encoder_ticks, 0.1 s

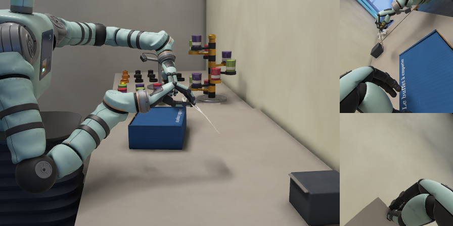R joints 16 27 -32 129 -32 -61 78, 507 -148 190, 87 0 -50, 50 0 87, 0, tips 12 37 103, 18 43 105, 2 44 105. L joints 55 76 -50 101 132 -64 -33, 488 245 142, 2 -8 -100, -26 96 -8, 36, tips 13 -15 105, 18 -64 105, 3 -63 105. Torso joints 227. Base. Camera 344 -1325 464, 9 97 -25, 100 -9 -2
2226,2361,1689,3513,1688,1354,2940,0,12,37,103,18,43,105,2,44,105,2674,2915,1484,3197,3550,1317,1678,36,13,-15,105,18,-64,105,3,-63,105,227,0,0,2048

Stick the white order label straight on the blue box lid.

2227,2358,1687,3514,1688,1352,2938,0,18,65,86,16,21,93,4,33,98,2671,2918,1486,3198,3552,1318,1674,36,13,-15,105,18,-64,105,3,-63,105,227,-1,4,2046
